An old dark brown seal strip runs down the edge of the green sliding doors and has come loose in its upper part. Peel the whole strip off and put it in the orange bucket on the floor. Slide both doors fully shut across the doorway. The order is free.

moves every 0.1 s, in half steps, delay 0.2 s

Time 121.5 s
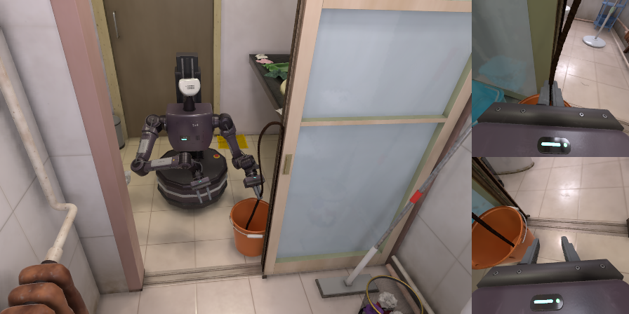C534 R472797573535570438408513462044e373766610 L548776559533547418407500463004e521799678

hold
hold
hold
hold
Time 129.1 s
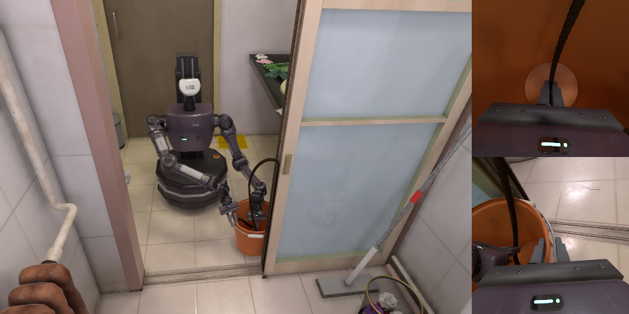C534 R515829558538570440410514459020e414761614 L548855568503594466400501493004e523796669

L498534504507502500500e514486485
L498522504e515488487
L501508502503502501500
hold
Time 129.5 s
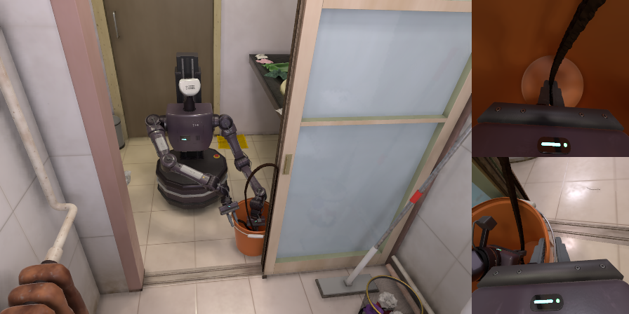C534 R515829558538570440410514459020e414761614 L548864569503596472400501494004e525793666

hold
hold
hold
hold
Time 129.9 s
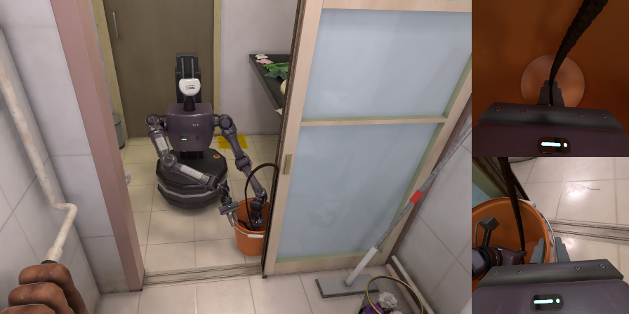C534 R515829558538570440410514459020e414761614 L548865570502596473400500495004e526793666

hold
hold
hold
hold
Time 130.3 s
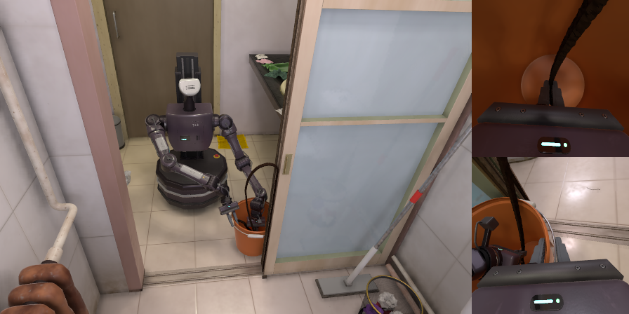C534 R515829558538570440410514459020e414761614 L548865570502596473400500495004e526793666

hold
hold
hold
hold
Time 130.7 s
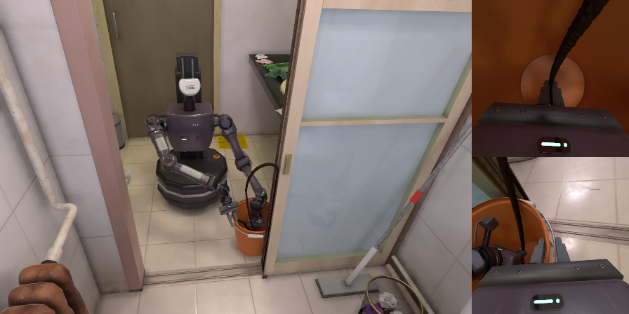C534 R515829558538570440410514459020e414761614 L548865570502596473400500495004e526793666

L500498500499500498510
L500498500499500498504
L498498501500500500515
hold
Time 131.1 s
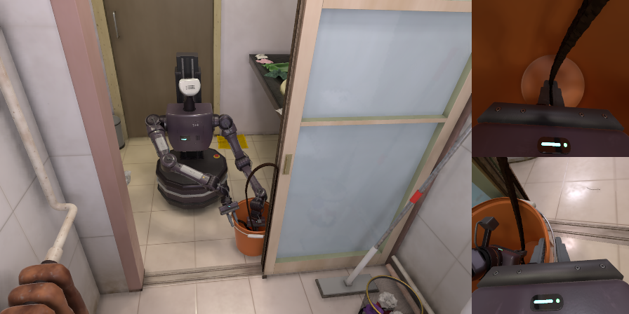C534 R515829558538570440410514459020e414761614 L548865569502596472400501495004e526793666

hold
hold
hold
hold
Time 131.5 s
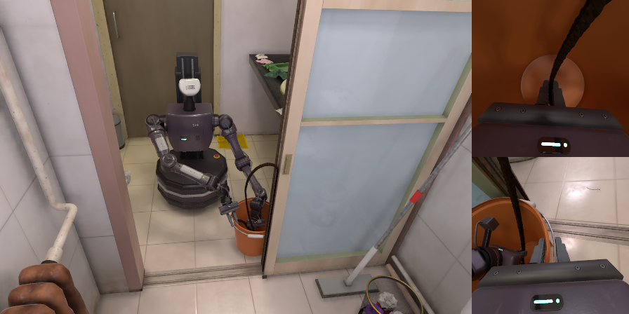C534 R515829558538570440410514459020e414761614 L548865570502596472400501495013e526793666

hold
hold
hold
hold
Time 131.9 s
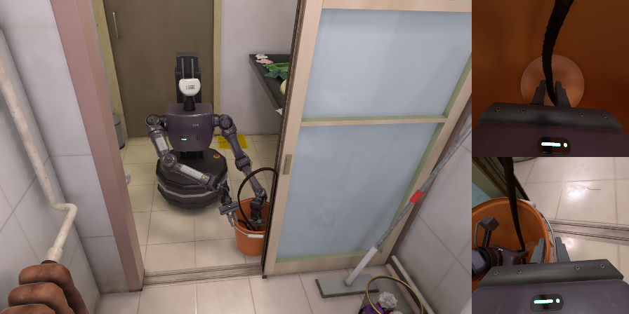C534 R515829558538570440410514459020e414761614 L548865570502596473400501495019e526793666

hold
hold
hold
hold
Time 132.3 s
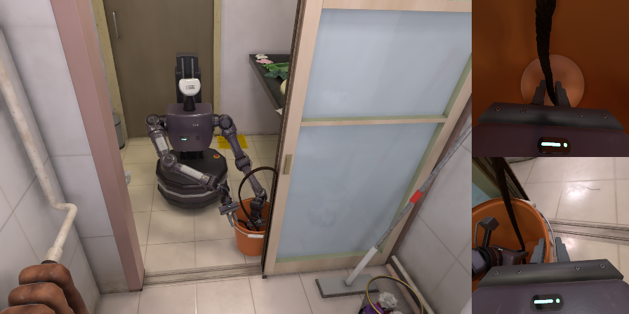C534 R515829558538570440410514459020e414761614 L548865570502596473400501495019e526793666

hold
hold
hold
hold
